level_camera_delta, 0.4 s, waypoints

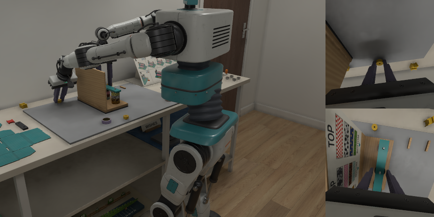R -292 453 1426, 0 100 -1, 70 1 71, 48. L -536 530 1409, -38 85 38, -70 1 -71, 25. Base. Camera 1359, 1 38 93, 100 -2 0

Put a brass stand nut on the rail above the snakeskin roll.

R517466512501500499500 L500457500499500500475 B500500500
